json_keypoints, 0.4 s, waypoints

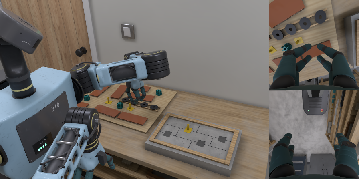R 284 -20 212, 0 0 -100, 0 100 0, 112, tips 19 -66 131, 19 66 131, -19 66 131, -19 -66 131. L 115 544 107, 1 0 -100, 93 -37 1, 14, tips 19 15 131, 19 -15 131, -19 -15 131, -19 15 131. Base. Camera 676 -406 832, -44 73 -52, 88 47 -7
{"right": {"points": [284.3, -20.3, 331.5, 284.0, -86.3, 211.6, 283.9, 45.4, 211.5], "thumb": [18.6, -65.8, 131.2], "index": [18.6, 65.7, 131.2], "middle": [-18.6, 65.7, 131.2], "ring": [-18.6, -65.7, 131.2]}, "left": {"points": [113.0, 544.2, 226.9, 130.3, 537.6, 107.2, 99.1, 550.1, 106.7], "thumb": [18.6, 15.1, 131.4], "index": [18.6, -14.7, 130.6], "middle": [-18.6, -14.9, 131.0], "ring": [-18.6, 14.9, 130.6]}, "base": [0.0, 0.0, 0.000]}

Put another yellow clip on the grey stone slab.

{"right": {"points": [284.2, -20.1, 331.6, 284.0, -86.1, 211.7, 283.9, 45.6, 211.5]}, "left": {"points": [48.9, 554.9, 201.8, 66.2, 553.0, 81.9, 32.8, 556.9, 81.7], "index": [18.6, -15.3, 130.6], "middle": [-18.6, -15.1, 131.2], "ring": [-18.6, 14.3, 130.5]}}
